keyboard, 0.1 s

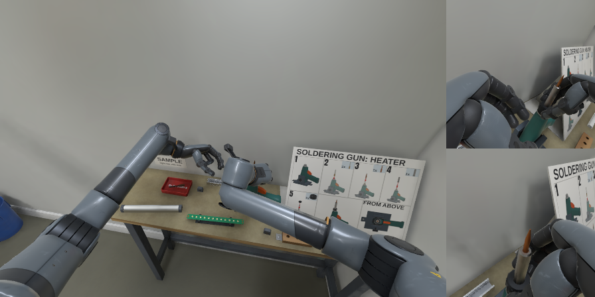R 110 543 499, -13 89 45, 96 0 28, 28, tips 15 23 123, 25 68 124, 6 67 124, -13 40 59. L -26 503 504, 63 57 -52, -64 1 -77, 28, tips 17 -25 124, 25 -69 125, 6 -69 125, -13 -40 66. Base. Camera 708, 0 63 78, 100 0 0

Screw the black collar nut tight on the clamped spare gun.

R> d1 q9 z3 L> x1
